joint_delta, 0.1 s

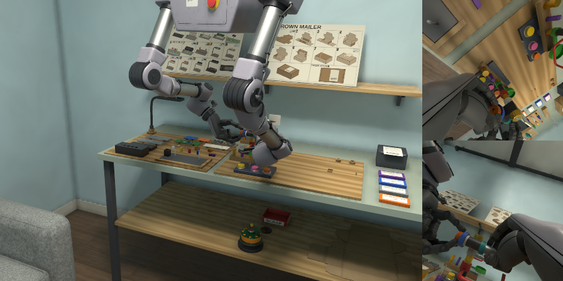R joints -32 -4 84 136 -58 -138, 251 -9 960, 67 60 -44, 45 13 88, 13, tips 15 33 124, 22 61 125, 5 60 125, -12 43 56, -28 41 51. L joints -36 -1 114 53 -68 92, 230 75 959, 34 -94 0, 0 0 100, 16, tips 16 -31 124, 22 -62 125, 5 -61 125, -12 -41 57, -27 -39 52. Torso joints 761. Base. Camera -907 -814 1377, 70 65 -30, 68 -73 2

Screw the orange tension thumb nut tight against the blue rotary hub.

R500500500500501500487t501511497i500494499m500493497r500500500l500500500 L450478487559687197485t499489497i500505499m500505498r500499499l500499499 B500500500
